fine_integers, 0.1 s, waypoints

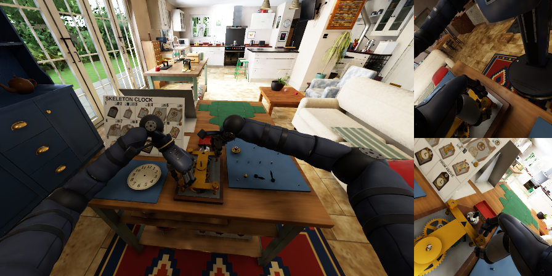R 610 -9 83, 0 0 -100, 95 32 0, 29, tips 15 25 124, 23 68 125, 6 69 125, -10 40 67, -22 39 59. L 440 118 83, 0 0 -100, 44 90 0, 29, tips 15 -25 124, 24 -69 126, 7 -68 125, -10 -41 66, -22 -39 60. Base. Camera 137 6 510, 80 5 -60, 6 -100 0
60984,-888,8321,18278,25530,7,2865,1527,2498,12411,2341,6831,12514,602,6895,12494,-1001,4011,6661,-2170,3902,5937,44040,11766,8326,-7151,-30578,-31,2873,1531,-2494,12393,2391,-6893,12582,669,-6840,12531,-976,-4050,6642,-2162,-3892,5953,0,0,0

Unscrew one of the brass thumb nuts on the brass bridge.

60989,-883,8358,18283,25527,10,2891,1525,2512,12415,2343,6859,12513,604,6996,12521,-983,4020,6689,-2075,3859,5992,44036,11773,8365,-7158,-30582,-33,2107,1531,-2793,12493,2391,-6243,12582,669,-6390,12531,-978,-4054,6658,-2123,-3912,6039,0,1,2
